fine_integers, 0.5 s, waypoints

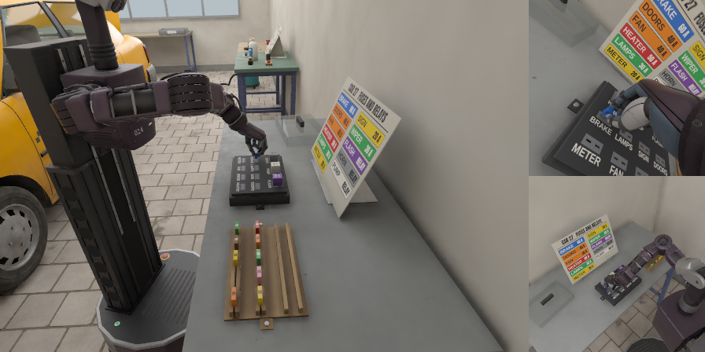R 439 134 68, 0 0 -100, 96 29 1, 4, tips 12 31 104, 20 48 105, 5 48 105, -9 36 47, -18 35 43. Base. Camera 698 -755 526, -22 83 -51, 97 24 -2
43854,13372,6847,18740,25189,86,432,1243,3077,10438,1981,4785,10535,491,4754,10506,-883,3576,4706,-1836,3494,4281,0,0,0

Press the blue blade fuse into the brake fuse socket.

43835,13353,6431,18741,25188,93,0,1620,5482,9336,1778,3570,10031,391,3567,9897,-883,3576,4806,-1837,3494,4381,0,3,0
